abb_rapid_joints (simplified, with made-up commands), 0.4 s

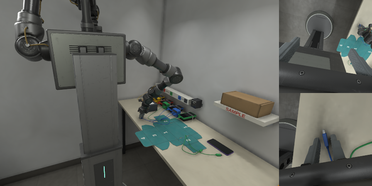R joints -18 65 -38 106 -18 -29 58, 257 -436 19, 28 12 -95, 40 -92 0, 24. L joints 162 -3 -103 112 -31 57 -130, 260 -58 639, 0 0 -100, 0 -100 0, 110. Torso joints 913. Base. Camera -791 100 653, 85 -41 -32, -43 -90 3
T_ROB_R: MoveAbsJ [-18.3,65.3,-38.4,105.9,-17.7,-28.6,58.3], v10, fine, tool0;
T_ROB_R: g_MoveTo 24.2;
T_ROB_L: MoveAbsJ [162.4,-3.3,-103.3,112.2,-30.8,56.7,-130.2], v10, fine, tool0;
T_ROB_L: g_MoveTo 110.0;
Set_torso [912.7];
Set_base [0.0,0.0,0.0];

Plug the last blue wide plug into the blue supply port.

T_ROB_R: MoveAbsJ [-18.3,65.3,-38.4,105.8,-17.7,-28.5,58.2], v10, fine, tool0;
T_ROB_R: g_MoveTo 0.2;
Set_base [-0.1,0.0,0.0];
